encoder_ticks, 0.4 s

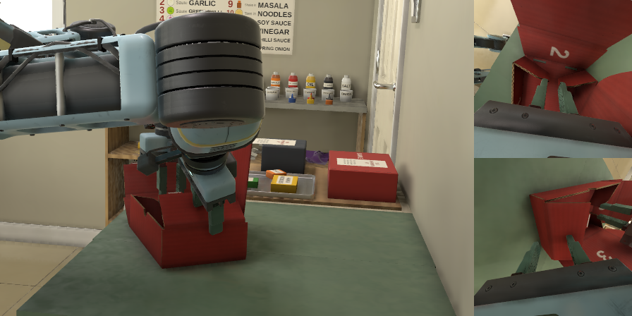R joints 134 40 -111 122 83 -41 78, 465 -51 890, 21 52 -83, -18 85 49, 53. L joints 130 38 -105 114 93 -79 -12, 456 148 862, 0 0 -100, 100 5 0, 22. Torso joints 358. Base. Camera 160 -1016 1192, 33 92 -20, 94 -33 4
3574,2503,787,3437,2988,1576,2938,53,3525,2477,857,3348,3107,1151,1911,22,358,0,0,2048

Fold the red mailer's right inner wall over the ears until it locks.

3553,2405,751,3458,2719,1446,3166,46,3514,2477,850,3344,3098,1161,1907,22,358,0,0,2048
